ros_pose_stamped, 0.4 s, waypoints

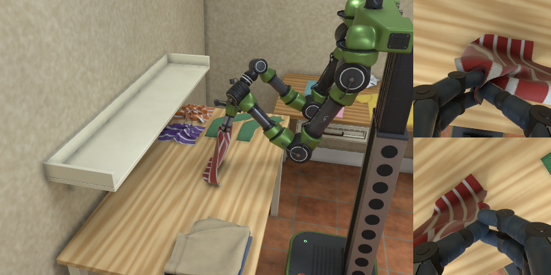R 573 -82 303, 27 0 -96, -48 -87 -13, 0, tips 0 -2 141, 12 4 143, -12 3 143. L 573 120 304, 28 0 -96, 9 -100 3, 0, tips 0 6 142, 12 -6 144, -12 -6 145. Base. Camera 201 1634 1182, 25 -82 -51, -96 -28 -2
right_pose: {position: {x: 0.5733, y: -0.0816, z: 0.3030}, orientation: {x: -0.958, y: 0.253, z: -0.132, w: 0.035}}
right_gripper: {position: 0.0000}
right_thumb: {thumb_x: 0.0000, thumb_y: -0.0018, thumb_z: 0.1410}
right_index: {index_x: 0.0115, index_y: 0.0039, index_z: 0.1434}
right_middle: {middle_x: -0.0115, middle_y: 0.0031, middle_z: 0.1433}
left_pose: {position: {x: 0.5726, y: 0.1200, z: 0.3035}, orientation: {x: 0.989, y: 0.046, z: 0.141, w: 0.006}}
left_gripper: {position: 0.0000}
left_thumb: {thumb_x: 0.0000, thumb_y: 0.0055, thumb_z: 0.1416}
left_index: {index_x: 0.0115, index_y: -0.0060, index_z: 0.1443}
left_middle: {middle_x: -0.0115, middle_y: -0.0055, middle_z: 0.1446}
base: {forward: 0.0000, left: 0.0000, turn_left: 0.000}

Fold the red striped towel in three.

right_pose: {position: {x: 0.5323, y: -0.0820, z: 0.2708}, orientation: {x: -0.960, y: 0.253, z: -0.115, w: 0.030}}
right_gripper: {position: 0.0003}
right_thumb: {thumb_x: 0.0000, thumb_y: 0.0124, thumb_z: 0.1326}
right_index: {index_x: 0.0115, index_y: -0.0077, index_z: 0.1376}
right_middle: {middle_x: -0.0115, middle_y: -0.0075, middle_z: 0.1381}
left_pose: {position: {x: 0.5310, y: 0.1202, z: 0.2713}, orientation: {x: 0.992, y: 0.046, z: 0.118, w: 0.002}}
left_thumb: {thumb_x: 0.0000, thumb_y: -0.0105, thumb_z: 0.1326}
left_index: {index_x: 0.0115, index_y: 0.0077, index_z: 0.1381}
left_middle: {middle_x: -0.0115, middle_y: 0.0079, middle_z: 0.1382}
base: {forward: 0.0000, left: -0.0002, turn_left: 0.000}
